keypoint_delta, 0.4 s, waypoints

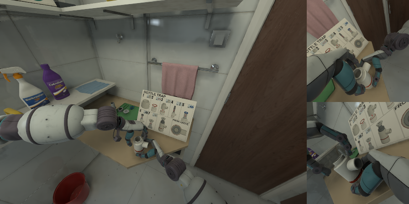R -88 634 377, -95 31 10, 11 0 99, 58, tips 23 19 153, 31 97 155, 7 98 154. L -96 533 375, 0 100 -2, -79 -1 -61, 70, tips 21 -13 153, 34 -102 155, 9 -103 155. Base. Camera 659, 0 57 82, 100 0 0

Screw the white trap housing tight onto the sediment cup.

R501504501501500514498500485t498535491i499476495m500487497 L501514500533501482468500525t500500500 B500500500
